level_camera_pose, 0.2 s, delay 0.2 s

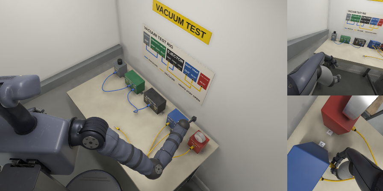R 196 1190 609, -43 68 59, 38 73 -56, 7, tips 14 36 124, 23 60 126, 6 58 125, -10 43 56, -22 42 51. L -640 1114 661, 71 67 -20, -38 13 -92, 26, tips 15 -26 124, 24 -67 125, 6 -67 125, -10 -40 66, -22 -39 60. Base. Camera 1246, 1 79 61, 100 -1 0
R549797402457568559538573444007t500500500i500500500m500500500r500500500l500500500 L340779415571567480462513408026t500500500i500500500m500500500r500500500l500500500 B500500500

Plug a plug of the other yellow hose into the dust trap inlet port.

R551797404457568559538573443000t504523490i498487496m500490495l501499500
